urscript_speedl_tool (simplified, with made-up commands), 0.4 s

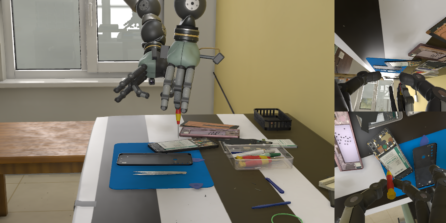R 29 243 1167, -11 99 -8, -15 -10 -98, 5, tips 0 -13 144, 23 78 145, 0 10 146, -23 78 145. L -33 263 1324, 4 71 -71, 100 0 5, 29, tips 0 24 129, 23 -102 129, 0 -23 131, -23 -103 129. Base. Camera 1051, 0 22 97, 100 0 0

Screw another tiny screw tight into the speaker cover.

right: speedl(in_tool([0.053, -0.048, -0.002, 0.24, -0.18, 2.07]), a=5)
right: rq_move(255)
right: set_thumb([0.000, 0.000, 0.000])
right: set_index([0.000, 0.000, 0.000])
right: set_middle([0.000, 0.000, 0.000])
right: set_ring([0.000, 0.000, 0.000])
left: speedl(in_tool([0.000, 0.000, 0.000, 0.00, 0.00, 0.00]), a=5)
left: rq_move(196)
left: set_thumb([0.000, 0.000, 0.000])
left: set_index([0.000, 0.000, 0.000])
left: set_middle([0.000, 0.000, 0.000])
left: set_ring([0.000, 0.000, 0.000])
set_base([0.000, 0.000, 0.000])
